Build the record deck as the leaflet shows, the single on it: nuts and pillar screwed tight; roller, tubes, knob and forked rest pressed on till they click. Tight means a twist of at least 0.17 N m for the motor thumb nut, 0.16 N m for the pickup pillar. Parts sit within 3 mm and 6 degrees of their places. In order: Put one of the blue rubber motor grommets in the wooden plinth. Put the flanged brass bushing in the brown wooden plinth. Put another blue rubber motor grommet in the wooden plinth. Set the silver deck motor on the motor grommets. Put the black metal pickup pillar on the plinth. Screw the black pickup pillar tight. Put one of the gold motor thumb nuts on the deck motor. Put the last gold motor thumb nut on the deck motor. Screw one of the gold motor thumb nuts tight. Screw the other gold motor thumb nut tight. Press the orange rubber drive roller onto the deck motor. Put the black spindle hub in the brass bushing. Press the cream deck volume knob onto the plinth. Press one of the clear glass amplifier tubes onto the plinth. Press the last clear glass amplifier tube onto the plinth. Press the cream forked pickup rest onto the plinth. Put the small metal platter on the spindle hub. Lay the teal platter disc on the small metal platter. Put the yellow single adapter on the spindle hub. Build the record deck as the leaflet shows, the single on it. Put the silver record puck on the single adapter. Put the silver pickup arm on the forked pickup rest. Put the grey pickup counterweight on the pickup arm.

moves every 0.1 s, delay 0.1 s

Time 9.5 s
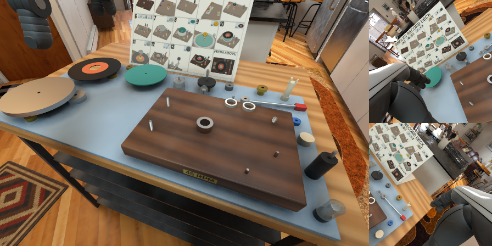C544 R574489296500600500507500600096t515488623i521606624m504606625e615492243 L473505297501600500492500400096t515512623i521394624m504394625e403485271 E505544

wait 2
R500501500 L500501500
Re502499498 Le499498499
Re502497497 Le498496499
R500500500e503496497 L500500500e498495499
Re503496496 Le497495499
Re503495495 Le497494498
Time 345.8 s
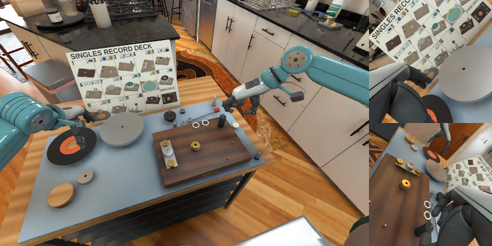C549 R550595350499600500401499515020t516522606i517572607m507543574e616548292 L414605338500600500526500403096t515511623i524395624m506395625e390574250 E482549

R542494510500498499500 L486515526501481501500
R533496508 L486519525500482501500
R525497506500499500500 L487521524500484500500
R514498503 L491522517501488500500
L495519510501493501500
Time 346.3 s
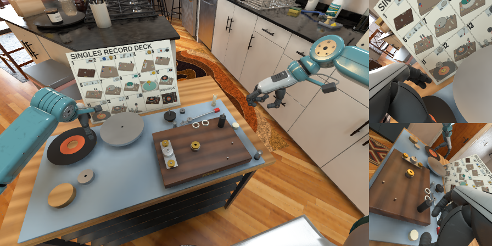C549 R566593354499600501401499513020t516522606i517572607m507543574e619545289 L407615350501600500554499416096t515511623i524395624m506395625e401575259 E482549

R500500500 L498512504
hold
hold
hold
hold
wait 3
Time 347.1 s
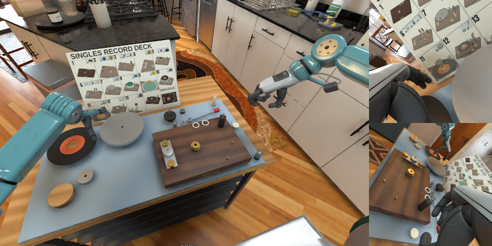C549 R566593354500600501401500513020t516522606i517572607m507543574e619545289 L407618351500600500556500417096t515511623i524395624m506395625e402576260 E482549

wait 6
L500505500
L500511499
L501515499
L501515500500499499500
L501512500
L500508499e499500499
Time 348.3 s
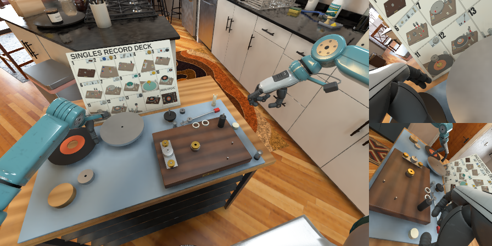C549 R566593354500600501401500513020t516522606i517572607m507543574e619545289 L407624351500600500556500417096t515511623i524395624m506395625e404578259 E482549

L497505497
L494502496
L494500495
L493500494
L493500494
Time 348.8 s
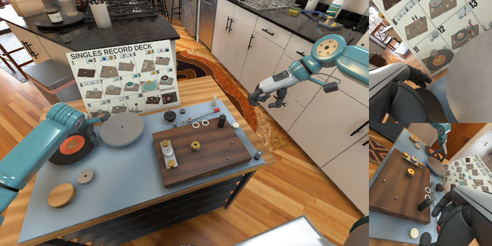C549 R566593354500600501401500513020t516522606i517572607m507543574e619545289 L405626349500600500557500418096t515511623i524395624m506395625e401578257 E482549

L493500495
L493500495
L493500495
L493500495
L494500494
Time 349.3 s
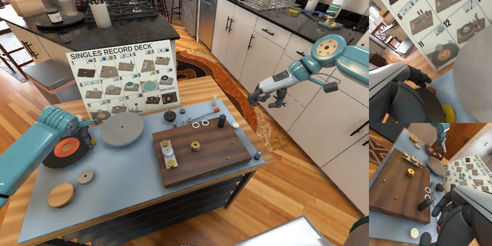C549 R566593354500600500401499513020t516522606i517572607m507543574e619545289 L401626346500600500557500417096t515511623i524395624m506395625e398579254 E482549

L494500494
L494500495
hold
hold
hold
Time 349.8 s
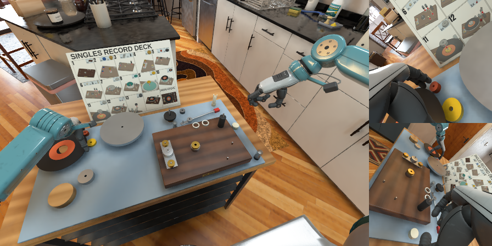C549 R566593354500600501401500513020t516522606i517572607m507543574e619545289 L399626344500600500557500418096t515511623i524395624m506395625e397579252 E482549

hold
hold
hold
hold
hold
hold
hold
hold
L499500500
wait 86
L503498502
L505497504t500492501i500506501m500503500
L504496503t500487501i500512501m500509500
L501495502500499500500t500484501i500514501m500512500
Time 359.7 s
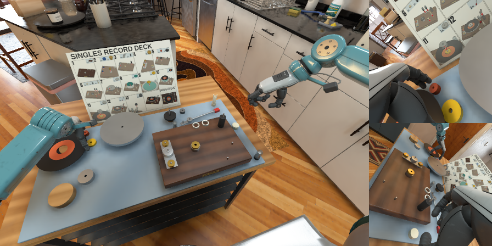C549 R566593354500600501401500513020t516522606i517572607m507543574e619545289 L400625345500600500557500418093t515506624i524399625m506397625e397578253 E482549

L499494502500498500500t500486500i500512500m500512500
L499495503500497500500t500487500i500512500m500512500
L499496504500496500500t500486500i500511500m500512500
L498496505500495500500t500487500i500512500m500512500
L497496506500494500500t500496500i500510500m500512500
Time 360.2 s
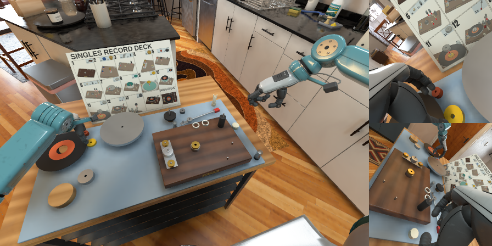C549 R566593354500600501401500513020t516522606i517572607m507543574e619545289 L399623347501600500561500421050t515484624i524420626m506417625e399577256 E482549

L498496506500494500500t500498500i500505500m500506500
L498497506500494501500t500498500i500503500m500505500
L498498506500494501500m500503500
L498498506500494500500i500503500
L497498506500494500500i500501500
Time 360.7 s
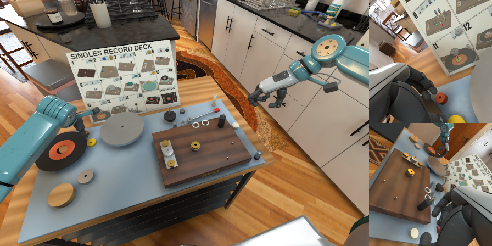C549 R566593354500600501401500513020t516522606i517572607m507543574e619545289 L398621350500600500569500428036t515479624i524428626m506428625e402576260 E482549

L498499506500494500500
L498499506500494500500
L498499506500494500500
L497499506500494501500
L497499506501494501500
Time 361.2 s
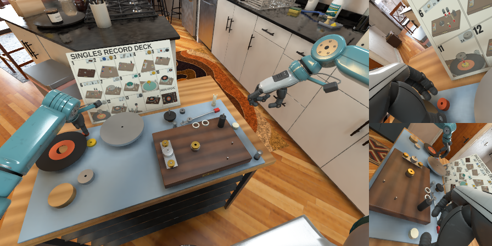C549 R566593354500600501401500513020t516522606i517572607m507543574e619545289 L397621353500600500577499436035t515478624i524429626m506428625e406573265 E482549

L498499506500494500500
L498499505500494500500
L498499505500495500500
L498500504500496500500
L499500504500497500500
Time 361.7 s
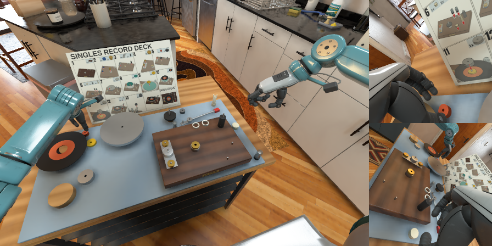C549 R566593354500600501401500513020t516522606i517572607m507543574e619545289 L396620356500600500583500445035t515478624i524429626m506428625e410571269 E482549

L499500502500498501500
hold
hold
L500509500
L501519500500500499500
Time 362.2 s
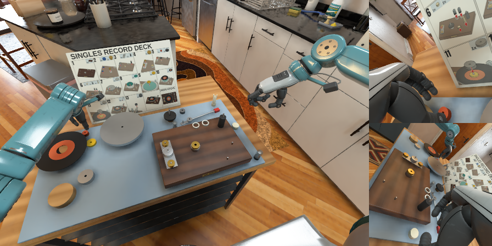C549 R566593354500600501401500513020t516522606i517572607m507543574e619545289 L395620357499600500585500447035t515478624i524429626m506428625e412570270 E482549

L501522500
L500518499t500498500i500504500m500502500
L498511495501500500500t500492500i500506500m500508500
L496505492t500489500i500506500m500510500
Lt500496500i500506500m500505500
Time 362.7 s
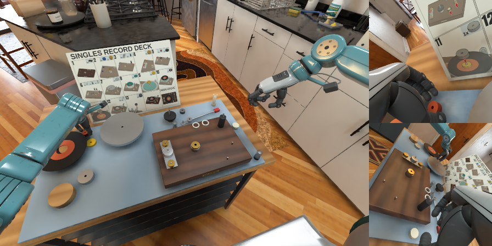C549 R566593354500600500401499513020t516522606i517572607m507543574e619545289 L395629355500600500585500447025t515474624i524434626m506433625e412573268 E482549

L499500498t500496500i500505500m500504500
Lt500495499i499503499m500503499
Lt501486496i499505498m500506497
Lt501482494i499507497m500508496
Lt501484495
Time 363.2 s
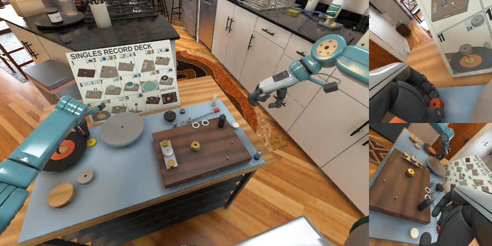C549 R566593354500600501401500513020t516522606i517572607m507543574e619545289 L394629354500600500585500447016t516469624i524438625m506437625e412574268 E482549

Li499508498m500509497
hold
L500500501
Lt501486496i498506498m500508497
Lt501487496
